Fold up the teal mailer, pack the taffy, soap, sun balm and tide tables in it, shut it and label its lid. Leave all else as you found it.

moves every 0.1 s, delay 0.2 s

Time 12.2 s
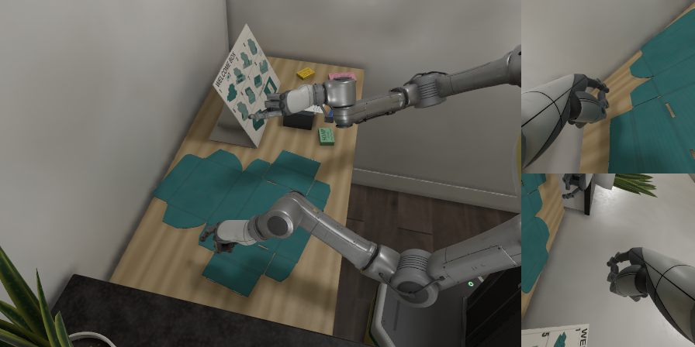C549 R502701483425551541437460434000t527586602i531619631m506544571r489541563e636703508 L475739387478597492596520481000t527415602i531381631m505456570r489460563e590714355

R530553516471525478500e508511490
R529542513477522482500e507509493
R525532510483518486500e505506495
R520523507488514489500e503504496
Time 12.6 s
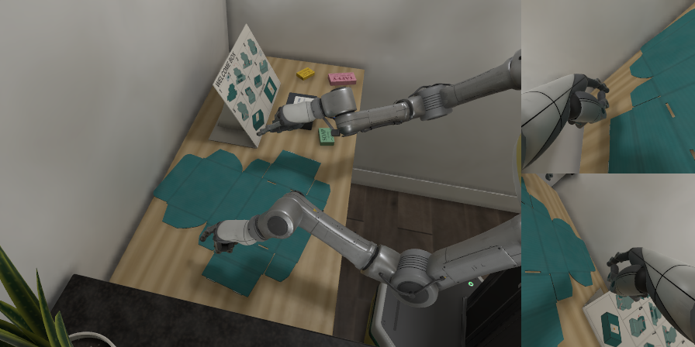C549 R517731491468592522405469490000t527586602i531619631m506544571r489541563e641708504 L475739387478597492596520481000t527415602i531381631m505456570r489460563e590714355

R514513505492509493500e501502497
R507505502497505496500e499500499
R503501500
R501499500500500500500
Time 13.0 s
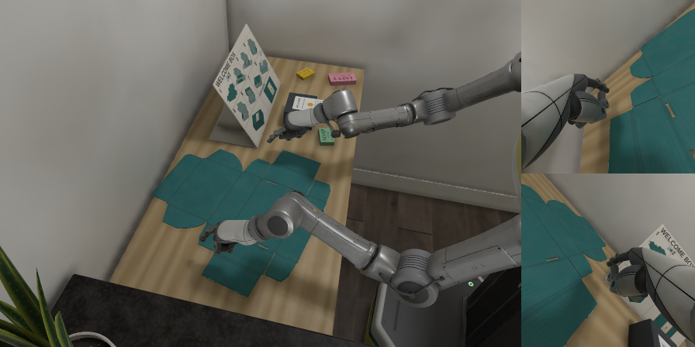C549 R524739493481597514402480508000t527586602i531619631m506544571r489541563e643710503 L475739387478597492596520481000t527415602i531381631m505456570r489460563e590714355

hold
R501499500
R501507500 L501507500499500500500e497498495
R501525500 L501524500e498499488
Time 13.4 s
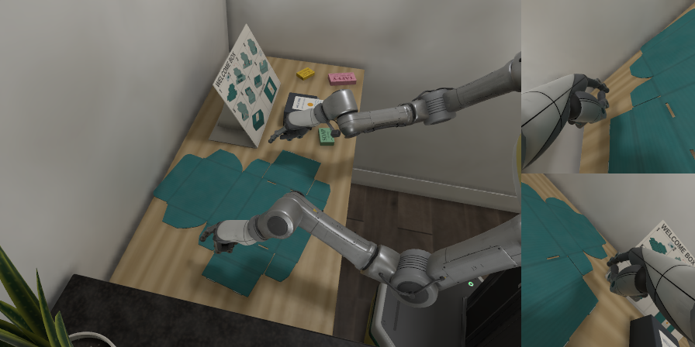C549 R524739493481597514402480508000t527586602i531619631m506544571r489541563e643710503 L475739387478597492596520481000t527415602i531381631m505456570r489460563e590714355

R502538499 L501537499e498499483
R502540499 L502541499e499500489
R502533499 L502535498e501501498
R503522500 L502522499
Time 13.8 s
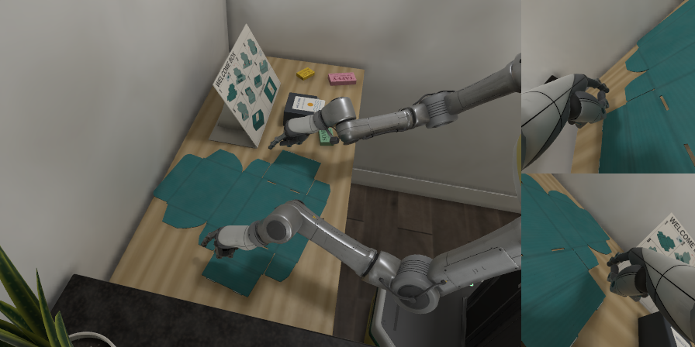C549 R524753493481597514402480508000t527586602i531619631m506544571r489541563e645713500 L475753387478597491596520481000t527415602i531381631m505456570r489460563e590714349

R505511498 L505510499500500500500
R509503496 L510503497
R513500496 L516500495i500502501
R517500497 L522500494
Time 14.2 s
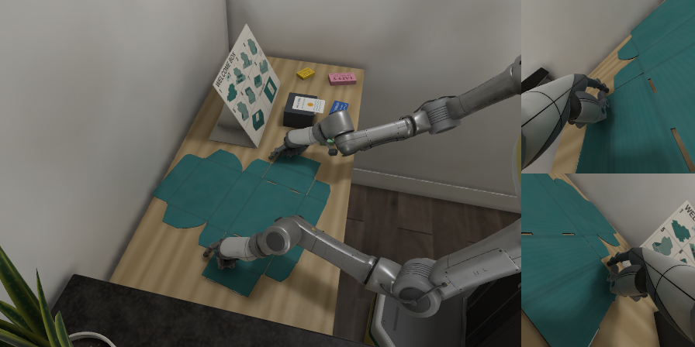C549 R525759492481597514402480508000t527586602i531621630m506544571r489541563e647715497 L476759386478597491596520481000t527415602i531379630m505456570r489460563e592716349

R521500499i500497501 L529500494i500504502
R527500499i500496501 L538500493
R533500498 L545500492i500505502
R539500498i500495502 L549500492
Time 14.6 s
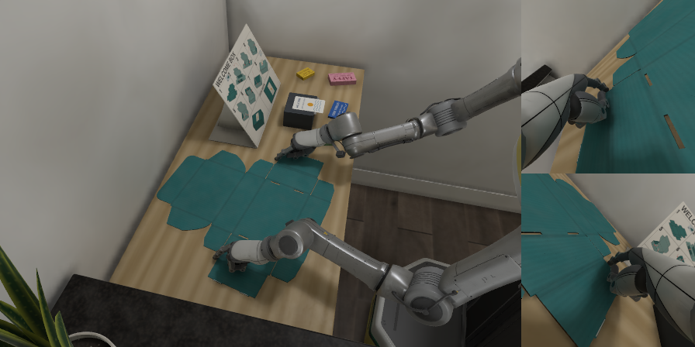C549 R534759491480597513402479508000t527586602i531621630m506544571r489541563e655718498 L489759383478597491596520481000t527415602i531379630m505456570r489460563e603722344

R542500497 L550500491e538512480
R543500497 L550500491e536508476
R541500497i500496501 L550501491i499504501e535506475
R536501497i500496501 L551501492e538505480
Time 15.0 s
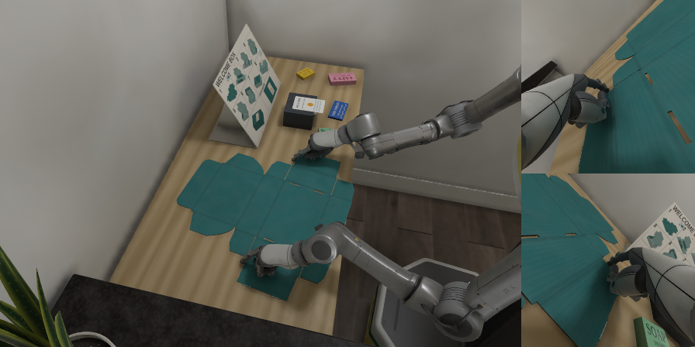C549 R549759490480597514403479508000t527586602i531619631m506544571r489541563e672721500 L507759380477597491596521481000t527415602i531381631m505456570r489460563e620727336

R529501497 L551500492e541504485
R523500498 L550500492i500503501e543502488
R516500499 L540501493
R508501499 L521501496
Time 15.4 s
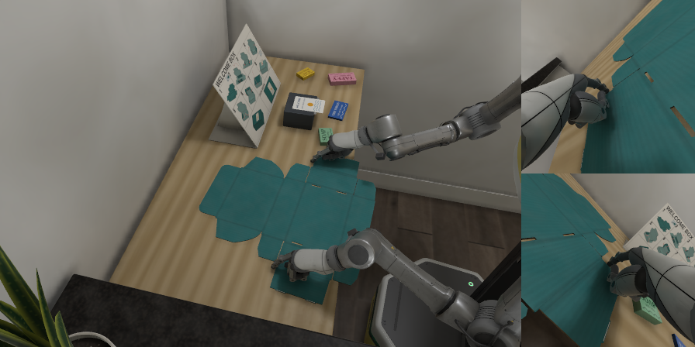C549 R564759489480597514403479508000t527586602i531618631m506544571r489541563e684722500 L532759376478597491596521481000t527415602i530383631m505456570r489460563e639729328

Li501502501
L501501500
R501500500
R498491499500499498500i500497502 L500496500i501501500
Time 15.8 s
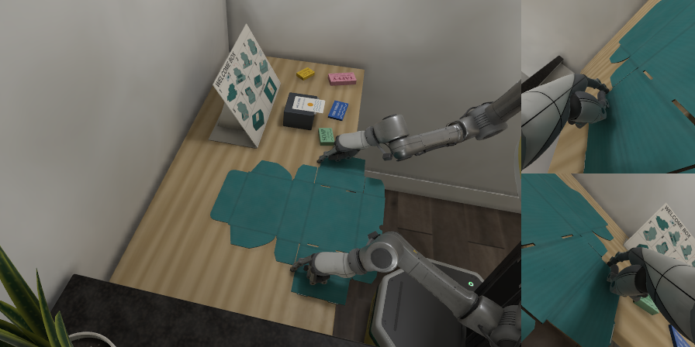C549 R566759488480597514402479508000t527586602i531618631m506544571r489541563e686722500 L537759376478597491596520481000t527415602i531382631m505456570r489460563e644729327

R490471497500496498500e480490519 L496487501
R476462492501491497500i500500501 L493480502
R461471487501485495500i500502499 L493478504i500498500
R449482484500481494500i500503498 L492478507
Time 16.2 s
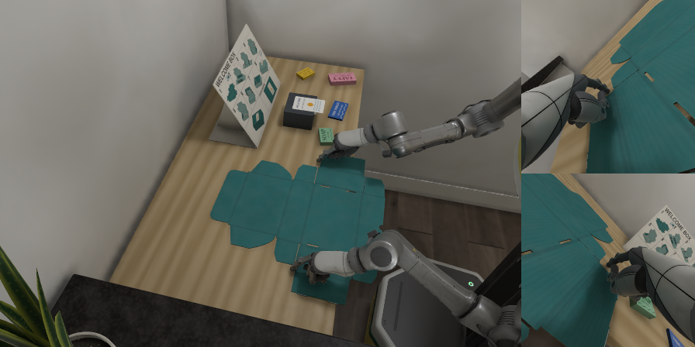C549 R563751488481597513402481503000t527586602i531616633m506544571r489541563e678718506 L536755376478597491596520481000t527415602i532383632m505456570r489460563e641729328

R445487484499481494500 L491479509
R445487483499481495500 L492481508
R445487482499481495500 L495484506
R456489486500485496500 L497489504
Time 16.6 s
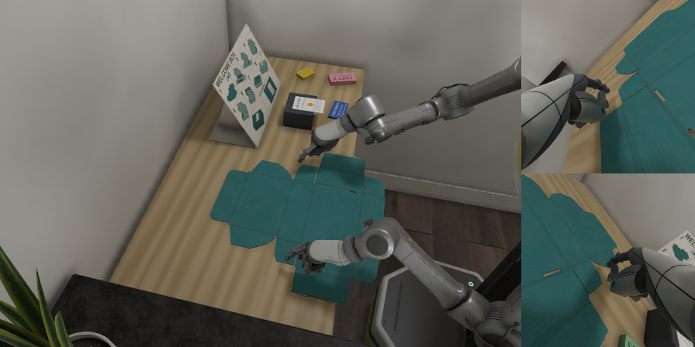C549 R538744480488599509404491473000t527586602i531619631m506544571r489541563e650707513 L531746380479597491596519481000t527415602i532381632m505456570r489460563e634729331

R478493493500492499500 L499495502
R495496498499498501500
R502498500
hold
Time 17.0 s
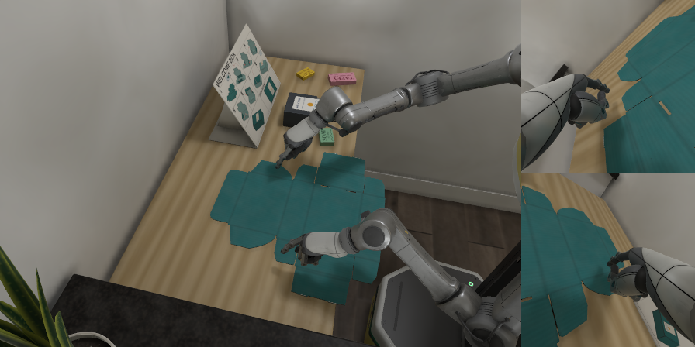C549 R526741476491599507408494460000t527586602i531619631m506544571r489541563e636699513 L530743381479597491596519481000t527415602i532381632m505456570r489460563e632729333

hold
hold
L499500499
hold
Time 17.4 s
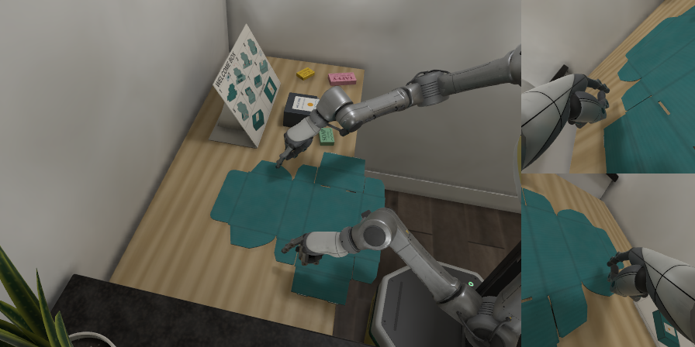C549 R526741476490599507408494460000t527586602i531619631m506544571r489541563e636699513 L530743381479597491596519481000t527415602i532381632m505456570r489460563e632729333

hold
hold
B499498502
B494490509
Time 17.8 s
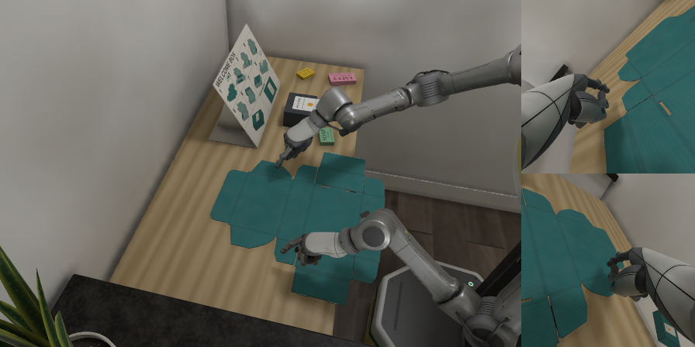C549 R526741476490599507408494460000t527586602i531619631m506544571r489541563e636699513 L530743381479597491596519481000t527415602i532381632m505456570r489460563e632729333

B488477519
B482465529
B477456537
B474450543
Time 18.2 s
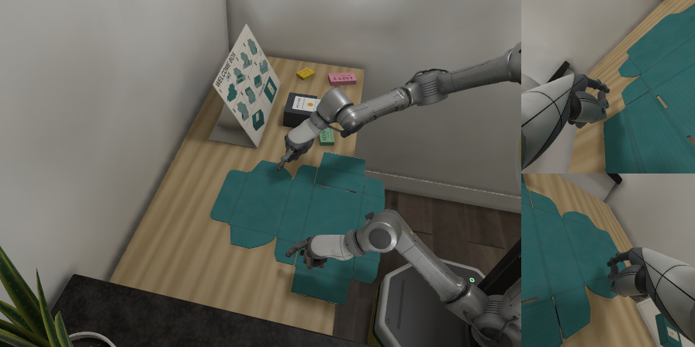C549 R531741474490599506411494454000t527586602i531619631m506544571r489541563e638699518 L541743379479597490597519488000t527415602i532381632m505456570r489460563e643729337

B473446545
B474446545
B476450542
B479458537
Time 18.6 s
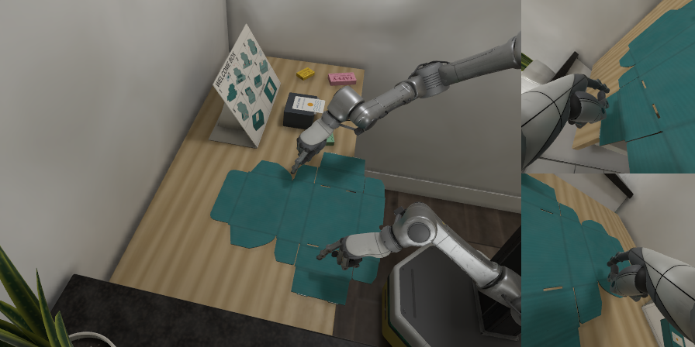C549 R540741472489599505418494443000t527586602i531619631m506544571r489541563e640699529 L563743379481597487598520501000t527415602i532381632m505456570r489460563e669729350

B483467529
B488478519
B494490508
hold
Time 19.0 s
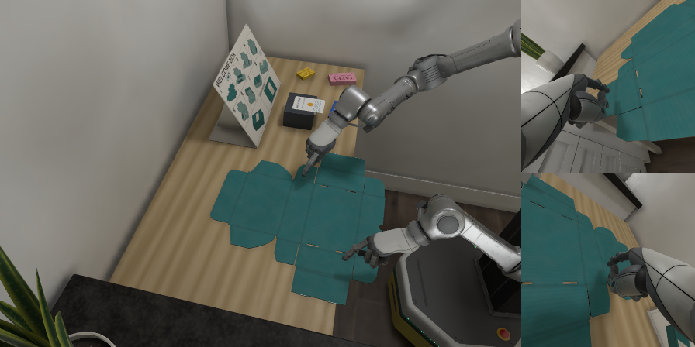C549 R545741471489599504423493437000t527586602i531619631m506544571r489541563e640699536 L575743380482597485598520509000t527415602i532381632m505456570r489460563e685729361

hold
hold
hold
hold
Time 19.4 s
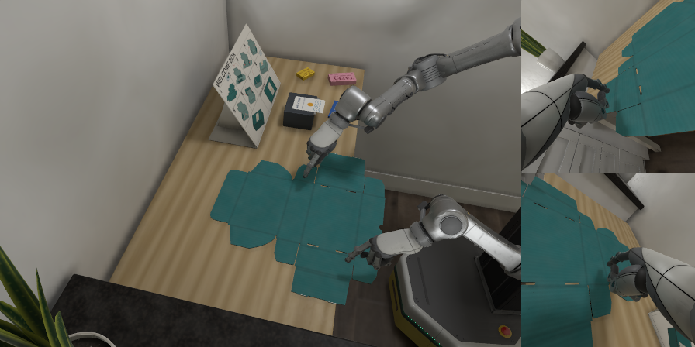C549 R545742470489599504423494437000t527586602i531619631m506544571r489541563e640699536 L574743379482597486598519509000t527415602i532381632m505456570r489460563e686729361

hold
hold
hold
hold
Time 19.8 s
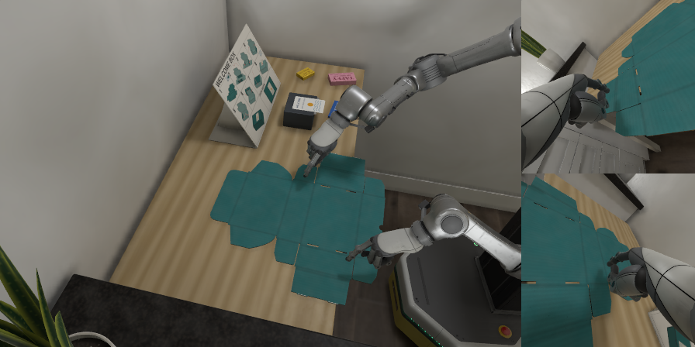C549 R545741470489599504423494437000t527586602i531619631m506544571r489541563e640699536 L575743380482597485598519509000t527415602i532381632m505456570r489460563e686729361

R493514494500487500500 L520503513508499500500e515500495
R484528489500475500500 L539508526516497500500e535501498
R484530490500476500500 L545510529523496500500e544500498
R488525493499482501500 L544510529529496499500e547497498
